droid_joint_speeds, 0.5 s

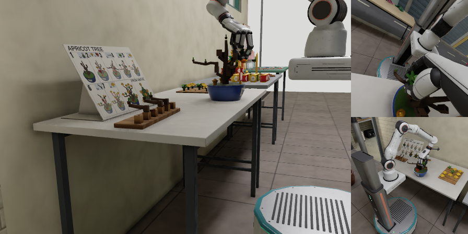R joints 22 26 100 -39 111 144, 432 -186 953, -1 -4 -100, -94 35 0, 12, tips 21 50 173, 34 88 177, 8 79 174, -14 61 79, -31 59 73. Torso joints 529. Base. Camera 128 1374 945, 39 -90 -19, -92 -39 -2

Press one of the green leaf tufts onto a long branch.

[0.00, 0.00, 0.00, 0.00, 0.01, 0.00, 0.86, -0.005, -0.028, 0.007, 0.005, 0.031, 0.007, 0.000, 0.012, 0.001, 0.000, 0.000, 0.000, 0.000, 0.000, 0.000, 0.000, 0.000, 0.000, 0.000]
